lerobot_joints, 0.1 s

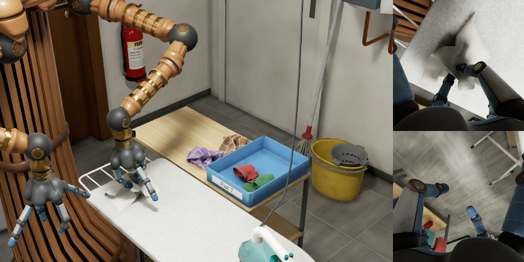R joints 101 95 -122 134 70 -64 55, 348 -506 997, 0 0 -100, 95 -31 0, 66, tips 0 -43 179, 146 0 157, 0 43 179, -146 0 157. L joints -1 81 -116 104 72 -75 -10, 448 -146 924, 6 10 -99, 51 85 12, 0, tips 0 6 176, 140 0 161, 0 -14 179, -140 0 161. Torso joints 484. Base. Camera 1269 -1575 2124, -32 80 -52, 93 36 -2
{"right_j1.pos": 101.0, "right_j2.pos": 94.8, "right_j3.pos": -122.3, "right_j4.pos": 134.1, "right_j5.pos": 69.6, "right_j6.pos": -64.0, "right_j7.pos": 54.5, "right_grip.pos": 34, "right_thumb_x.pos": 0.0, "right_thumb_y.pos": -42.6, "right_thumb_z.pos": 178.5, "right_index_x.pos": 145.9, "right_index_y.pos": -0.1, "right_index_z.pos": 157.5, "right_middle_x.pos": 0.1, "right_middle_y.pos": 42.9, "right_middle_z.pos": 178.8, "right_ring_x.pos": -145.8, "right_ring_y.pos": 0.0, "right_ring_z.pos": 157.4, "left_j1.pos": -0.7, "left_j2.pos": 80.7, "left_j3.pos": -115.5, "left_j4.pos": 104.0, "left_j5.pos": 72.1, "left_j6.pos": -74.7, "left_j7.pos": -10.1, "left_grip.pos": 0, "left_thumb_x.pos": 0.0, "left_thumb_y.pos": 5.8, "left_thumb_z.pos": 176.3, "left_index_x.pos": 139.7, "left_index_y.pos": 0.0, "left_index_z.pos": 160.6, "left_middle_x.pos": 0.4, "left_middle_y.pos": -13.6, "left_middle_z.pos": 179.5, "left_ring_x.pos": -140.3, "left_ring_y.pos": 0.1, "left_ring_z.pos": 160.9, "t1.pos": 483.9, "forward.pos": 0.0, "left.pos": 0.0, "turn_left.pos": 0.0}

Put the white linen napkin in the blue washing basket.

{"right_j1.pos": 101.0, "right_j2.pos": 94.8, "right_j3.pos": -122.2, "right_j4.pos": 134.1, "right_j5.pos": 69.7, "right_j6.pos": -64.0, "right_j7.pos": 54.5, "right_grip.pos": 34, "right_thumb_x.pos": 0.0, "right_thumb_y.pos": -41.9, "right_thumb_z.pos": 178.3, "right_index_x.pos": 146.1, "right_index_y.pos": -0.1, "right_index_z.pos": 157.2, "right_middle_x.pos": 0.1, "right_middle_y.pos": 42.7, "right_middle_z.pos": 178.8, "right_ring_x.pos": -146.1, "right_ring_y.pos": 0.0, "right_ring_z.pos": 157.7, "left_j1.pos": 1.4, "left_j2.pos": 81.5, "left_j3.pos": -114.4, "left_j4.pos": 105.7, "left_j5.pos": 73.4, "left_j6.pos": -73.3, "left_j7.pos": -11.3, "left_grip.pos": 0, "left_thumb_x.pos": 0.0, "left_thumb_y.pos": 3.0, "left_thumb_z.pos": 174.9, "left_index_x.pos": 140.2, "left_index_y.pos": 0.0, "left_index_z.pos": 160.2, "left_middle_x.pos": 0.4, "left_middle_y.pos": -1.6, "left_middle_z.pos": 172.4, "left_ring_x.pos": -140.2, "left_ring_y.pos": 0.1, "left_ring_z.pos": 160.8, "t1.pos": 483.0, "forward.pos": -0.1, "left.pos": -0.1, "turn_left.pos": 0.0}
